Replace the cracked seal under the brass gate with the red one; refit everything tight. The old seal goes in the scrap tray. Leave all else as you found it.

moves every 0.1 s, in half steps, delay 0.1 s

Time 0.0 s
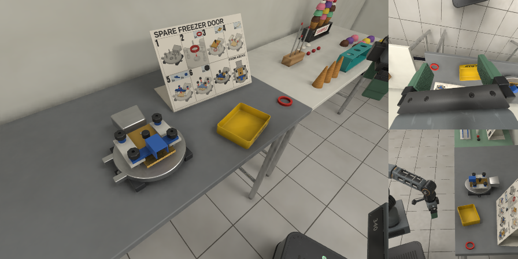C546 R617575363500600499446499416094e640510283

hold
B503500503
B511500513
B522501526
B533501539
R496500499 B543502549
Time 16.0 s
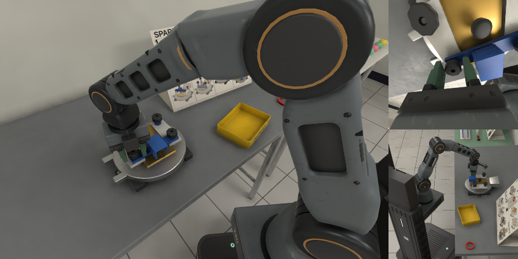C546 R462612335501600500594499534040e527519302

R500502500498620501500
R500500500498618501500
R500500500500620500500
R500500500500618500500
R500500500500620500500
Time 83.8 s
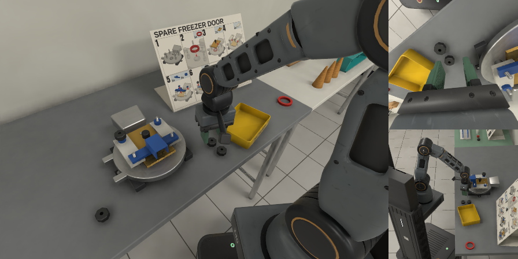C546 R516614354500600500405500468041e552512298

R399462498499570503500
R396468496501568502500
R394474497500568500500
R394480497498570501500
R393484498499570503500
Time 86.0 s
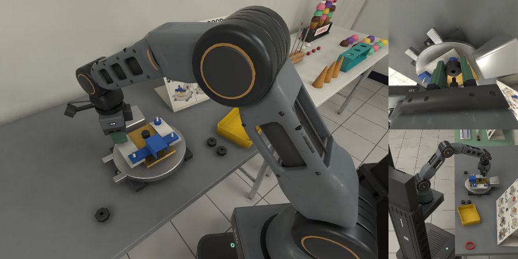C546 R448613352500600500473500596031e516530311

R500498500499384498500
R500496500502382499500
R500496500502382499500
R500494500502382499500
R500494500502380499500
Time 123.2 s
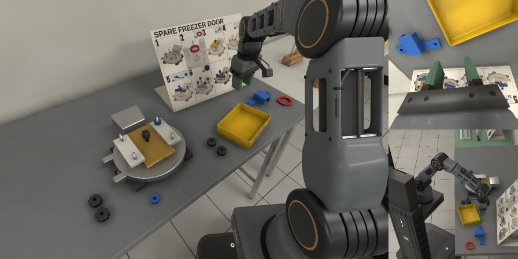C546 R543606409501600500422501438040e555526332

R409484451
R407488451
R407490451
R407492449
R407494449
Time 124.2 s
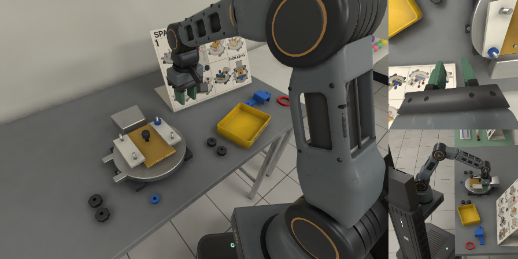C546 R493603382501600500422501438035e539521318

R412526452
R423540461499500503500
R438554469
R466550483
R489538493
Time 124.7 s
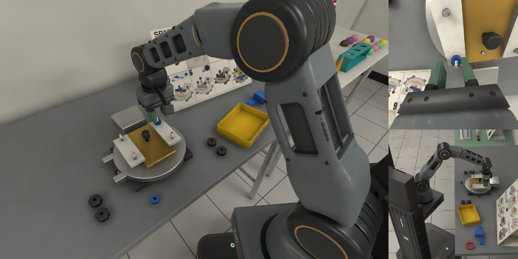C546 R473613371501600500422500438035e528525317

R500520500
hold
hold
R502500499500500500465
hold
R500500500
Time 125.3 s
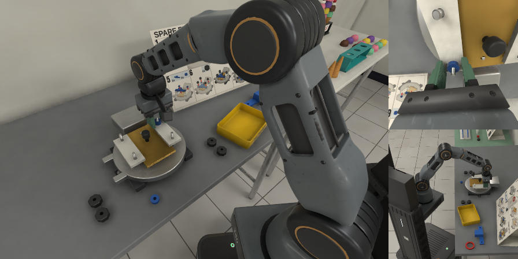C546 R473617371500600500422500438035e526527318

hold
hold
hold
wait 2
R500478500
R500456500
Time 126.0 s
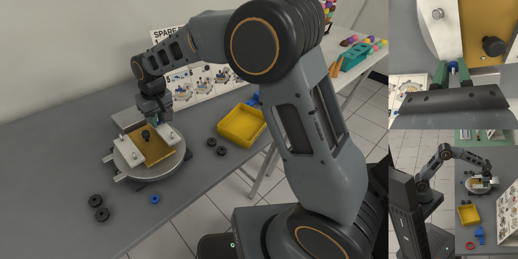C546 R473617371500600500422500438023e526527318

R502442499
R508442504
R531464518
R556492531
R578518541
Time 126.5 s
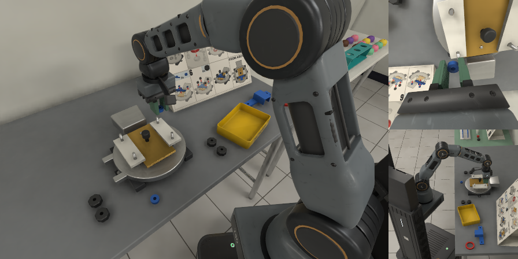C546 R477604374500600500422500438023e530523316

R587534544
R590548548
R586554549
R583558545
R580560542
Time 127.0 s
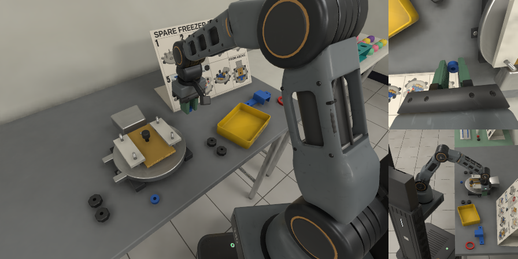C546 R500616386500600499422499438023e538523322

R573568540501500497500
R563570535
R538560522
R515544508
R503522501
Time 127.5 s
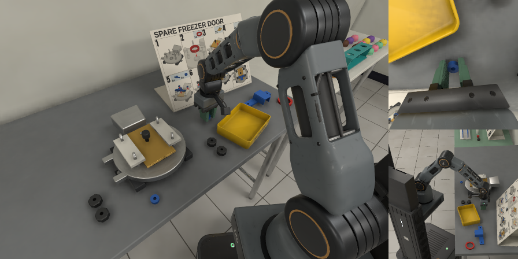C546 R515632394501600499422500438023e541529332

R500508500
hold
hold
R500498500500500500514
R500498500500500500511
hold
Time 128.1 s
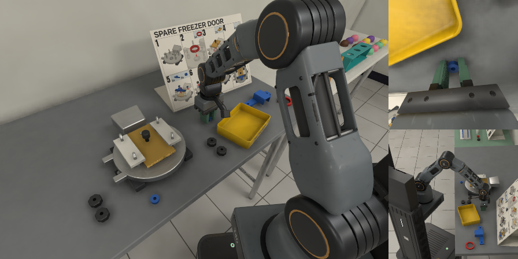C546 R516634394501600500422500438023e541530333

hold
hold
R500494500500500500521
R497476499
R491454492
R473438475
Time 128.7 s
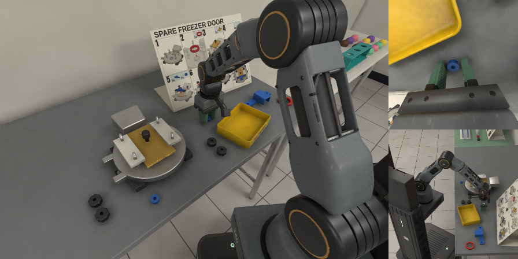C546 R516633394501600500422500438034e541529332

R454434460
R440444447
R431456440
R426466437
R426474437
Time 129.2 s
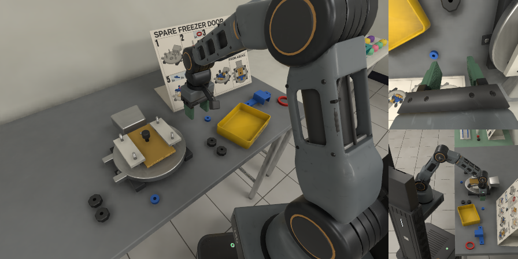C546 R505618385501600500422501438055e539522320

R424484436
R426494435499500503500
R432508442
R446522454
R469532474
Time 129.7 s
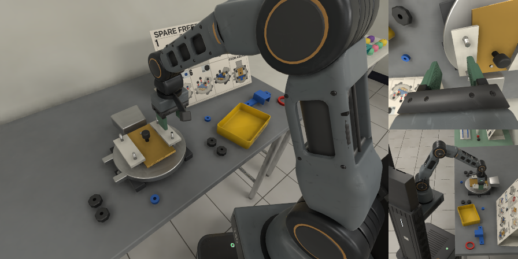C546 R483613366500600500422500438055e534520313

R489532491
R500520500
hold
hold
R500500500500500500460
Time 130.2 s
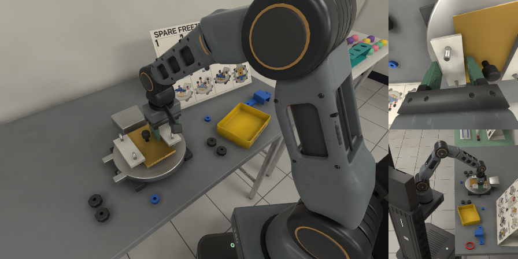C546 R479619363500600500422500438055e530522314

R500500500500500500460
R500500500500500500460
R500500500500500500460
R500500500500500500460
R500500500500500500490
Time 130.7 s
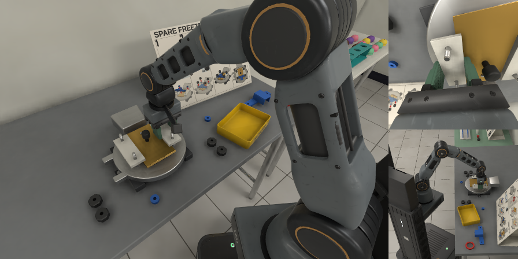C546 R479619363500600500422500438043e530522314

R500500500500500500490
R500500500500500500490
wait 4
R500480500
R500458500
R500444500
R503446501
R519464515
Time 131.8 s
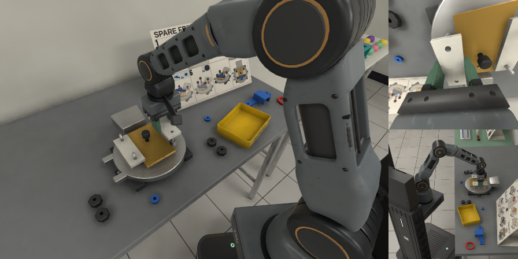C546 R479610363500600500422500438043e533520311

R539490532
R557520547
R568542557
R570558558
R567568555
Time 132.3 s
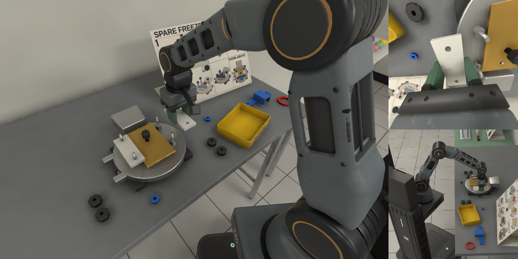C546 R492613374500600499422499438043e537520314

R554576546
R542580535
R522568518
R508548506
R500524500
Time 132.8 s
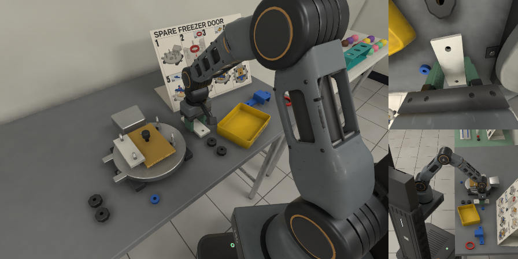C546 R504633383500600499422499438043e536527326

hold
hold
R500500500500500500514
R500498500500500500512
hold
hold
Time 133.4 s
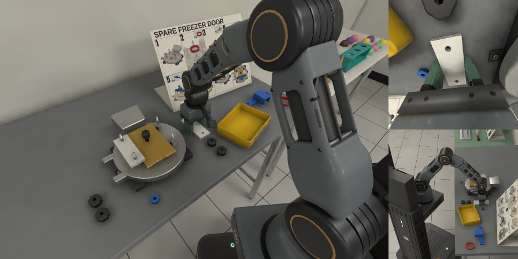C546 R504634383500600499422500438050e536528328

hold
R498496501
R497476497
R491452492
R475434479
